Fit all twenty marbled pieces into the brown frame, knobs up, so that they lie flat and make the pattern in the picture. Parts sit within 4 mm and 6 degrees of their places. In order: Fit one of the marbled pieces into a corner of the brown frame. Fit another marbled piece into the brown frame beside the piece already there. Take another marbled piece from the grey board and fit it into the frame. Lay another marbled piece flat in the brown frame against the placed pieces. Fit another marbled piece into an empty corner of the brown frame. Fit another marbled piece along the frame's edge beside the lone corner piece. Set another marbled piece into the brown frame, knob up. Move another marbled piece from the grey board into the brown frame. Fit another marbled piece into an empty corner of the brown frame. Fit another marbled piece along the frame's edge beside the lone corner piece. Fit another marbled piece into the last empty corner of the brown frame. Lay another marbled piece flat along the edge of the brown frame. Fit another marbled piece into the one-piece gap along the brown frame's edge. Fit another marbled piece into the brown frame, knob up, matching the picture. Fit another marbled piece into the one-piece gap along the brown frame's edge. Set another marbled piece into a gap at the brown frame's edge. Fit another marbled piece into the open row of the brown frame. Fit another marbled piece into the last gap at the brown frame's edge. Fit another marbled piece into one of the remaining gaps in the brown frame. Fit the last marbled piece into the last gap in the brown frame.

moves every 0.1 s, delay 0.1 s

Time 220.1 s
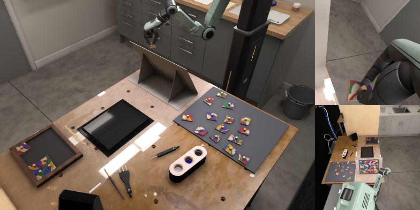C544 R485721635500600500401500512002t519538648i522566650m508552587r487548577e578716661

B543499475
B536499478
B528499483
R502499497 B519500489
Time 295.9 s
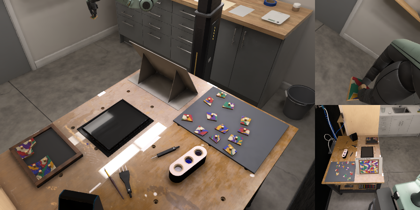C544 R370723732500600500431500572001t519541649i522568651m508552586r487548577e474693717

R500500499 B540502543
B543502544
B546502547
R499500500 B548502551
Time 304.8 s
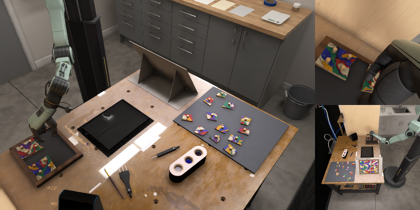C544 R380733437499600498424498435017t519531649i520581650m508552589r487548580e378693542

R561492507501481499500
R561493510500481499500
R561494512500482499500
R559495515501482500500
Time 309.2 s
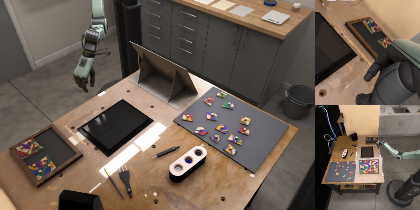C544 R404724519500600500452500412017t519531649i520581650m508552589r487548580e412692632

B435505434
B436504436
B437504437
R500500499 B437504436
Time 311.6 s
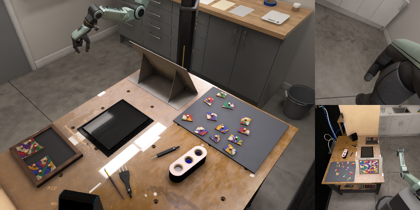C544 R380724606500600500404500473017t519531649i520581650m508552589r487548580e464691680

B474501490
B464501492
B455500491
B449500489
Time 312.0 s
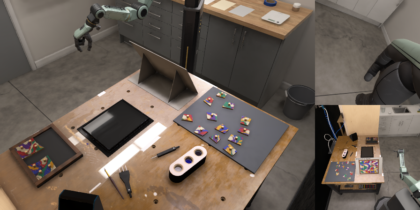C544 R386724611500600500403500478017t519531649i520581650m508552589r487548580e476691679

B447500486
B448500486
B451500487
R500500501 B458500488
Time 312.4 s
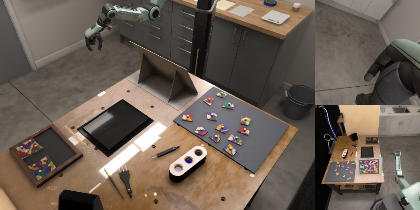C544 R403724612500600500401500483017t519531649i520581650m508552589r487548580e496691675

B468499491
B479499495
B491499498
hold
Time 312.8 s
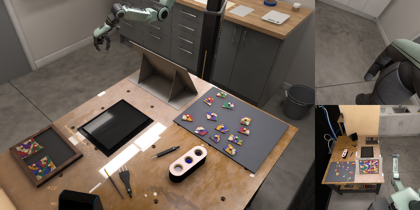C544 R413724611500600500401500485017t519531649i520581650m508552589r487548580e505692673

hold
hold
hold
hold
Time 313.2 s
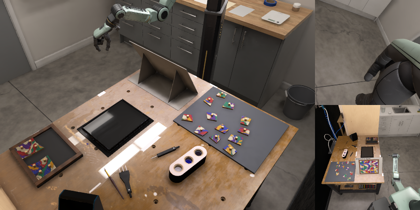C544 R412724612500600500401500485017t519531649i520581650m508552589r487548580e504692673

hold
hold
R512496501500497500500 B500500500
R528491502500494500500
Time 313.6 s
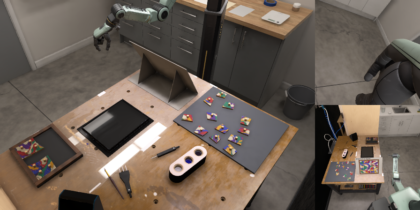C544 R412724612500600500401500485017t519531649i520581650m508552589r487548580e505693674

R542487502500492500500
R551485502500489500500
R557486500500487499500
R560487498500486499500
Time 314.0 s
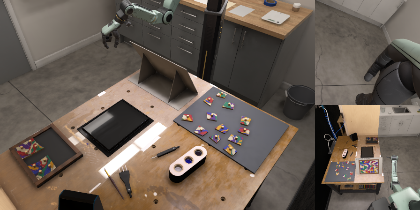C544 R432718613499600500404499471017t519531649i520581650m508552589r487548580e517703679

R562488494501485499500
R564490490501484498500
R564493486501483498500
R563497482501482498500
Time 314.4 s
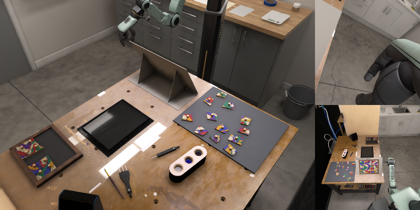C544 R459713609499600500414499449017t519531649i520581650m508552589r487548580e529709681

R561501478500482498500
R559503473500482499500
R557506469501481499500
R555508466500482498500
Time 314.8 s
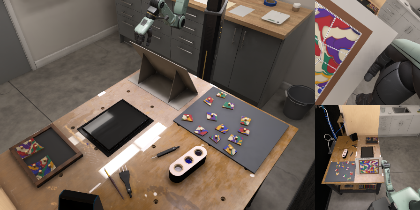C544 R486713599499600500431499428017t519531649i520581650m508552589r487548580e538711681

R554510464500483498500
R552511463500483499500
R552512462499483499500
R552512462499483499500
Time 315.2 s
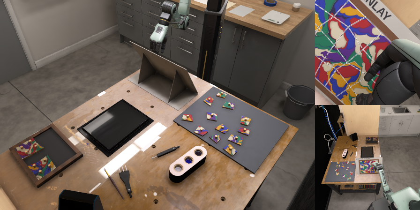C544 R509718583499600501452501412017t519531649i520581650m508552589r487548580e545711676

R552513462499484499500
R552513462499484499500
R553513463499484499500
R553513464499485499500
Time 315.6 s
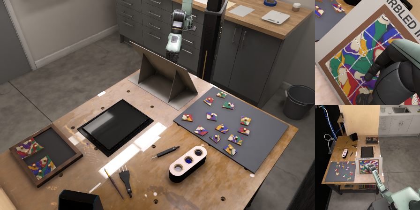C544 R532724566500600501476501403017t519531649i520581650m508552589r487548580e551707669

R554513465499485499500
R555512467498485500500
R556512468498485500500
R556513469499485499500
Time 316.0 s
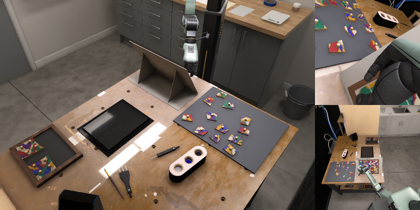C544 R556730551499600501498501400017t519531649i520581650m508552589r487548580e558702660

R557513471499486499500
R557514473499486499500
R554514476498486499500
R550513480498488499500
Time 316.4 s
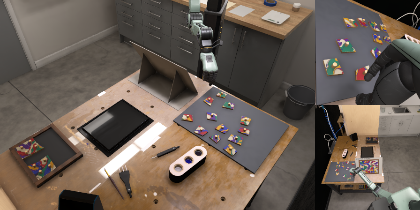C544 R581736538499600501521501402017t519531649i520581650m508552589r487548580e566693649

R537515486499491499500
R521517492499495499500
R510512497499498499500
R504504499
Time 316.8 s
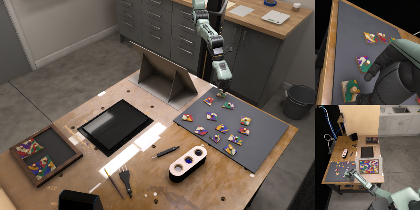C544 R595743533500600501532501405017t519531649i520581650m508552589r487548580e570688645

hold
hold
R500507501t500503500i500496500
R500513501499500500500t500506500i500494500
